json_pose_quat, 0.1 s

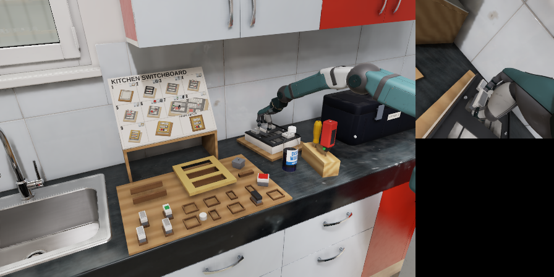R 172 -777 105, -2 -4 -100, 16 -99 4, 26, tips 16 18 125, 16 74 125, 6 45 64. Base. Camera 884 294 652, -32 -85 -42, -92 38 -6
{"arm": {"position": [0.172, -0.777, 0.105], "rotation": [0.019, 0.997, 0.079, -0.011], "gripper": 0.026, "thumb": [0.016, 0.018, 0.125], "index": [0.016, 0.074, 0.125], "middle": [0.006, 0.045, 0.064]}, "base": [0.000, 0.000, 0.000]}

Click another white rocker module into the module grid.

{"arm": {"position": [0.173, -0.777, 0.094], "rotation": [0.019, 0.997, 0.078, -0.012], "gripper": 0.011, "thumb": [0.015, 0.024, 0.123], "index": [0.016, 0.068, 0.124], "middle": [0.006, 0.044, 0.065]}}
